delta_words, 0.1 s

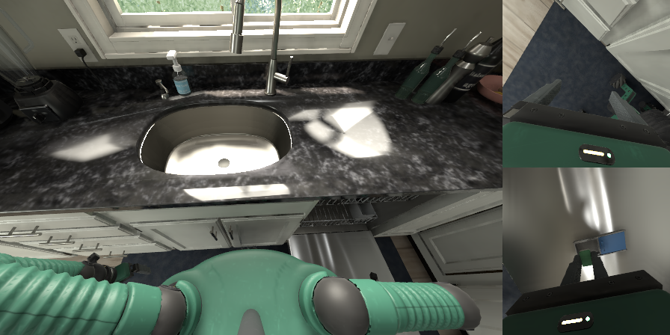R 560 1111 -44, -2 100 -4, 100 2 4, 24. L -481 813 23, 1 100 0, 86 0 52, 110. Base. Camera 1364, 0 81 58, 100 0 0

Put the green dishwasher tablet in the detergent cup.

R right 2 down 34 near 3 ccw 1 tipright 1 close 5 L right 0 tipaway 0 B500500500
